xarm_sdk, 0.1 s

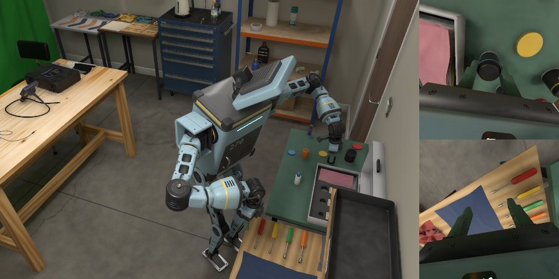R 393 -245 978, 1 0 -100, -22 98 0, 70. L 347 500 876, 8 5 -100, -46 89 0, 43. Base. Camera 959 -985 2192, -58 51 -63, 66 75 0
right.set_servo_cartesian([392.7, -245.0, 977.9, 179.9, 0.4, -167.6])
right.set_gripper_position(537)
left.set_servo_cartesian([347.4, 499.7, 875.5, 179.9, 5.3, -152.4])
left.set_gripper_position(332)
base.move(0.0, 0.0, 0.0)

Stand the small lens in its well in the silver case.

right.set_servo_cartesian([392.4, -245.3, 978.1, 179.9, 0.4, -167.6])
left.set_servo_cartesian([350.0, 496.2, 901.1, 179.8, 5.2, -152.3])
left.set_gripper_position(289)
base.move(0.1, -0.1, 0.0)
